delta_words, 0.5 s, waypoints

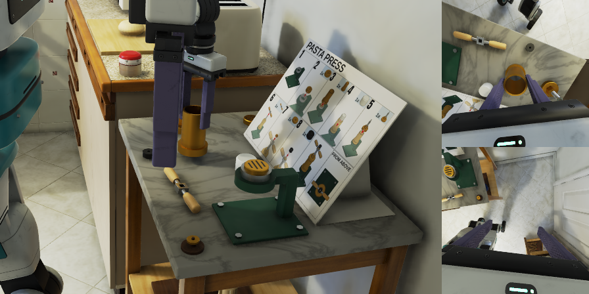R -38 286 599, 0 100 0, 3 0 -100, 128. L -17 554 1220, 0 100 0, -73 0 69, 58. Base. Camera 658, 4 45 89, 100 -8 0

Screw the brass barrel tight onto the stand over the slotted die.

R near 1 tipaway 0 L right 72 up 101 near 150 ccw 33 close 7 B500500500
